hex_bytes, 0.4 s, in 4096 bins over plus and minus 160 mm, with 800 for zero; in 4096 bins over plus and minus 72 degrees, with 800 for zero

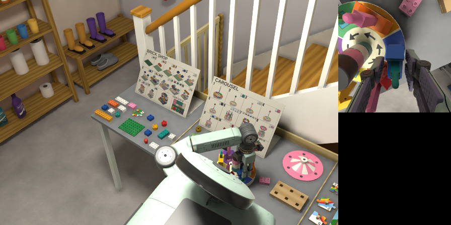R 266 1342 1048, 0 100 0, 34 0 -94, 36. Base. Camera 1448, -4 67 74, 100 6 0

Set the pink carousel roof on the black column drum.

805804761800800800B40800800800
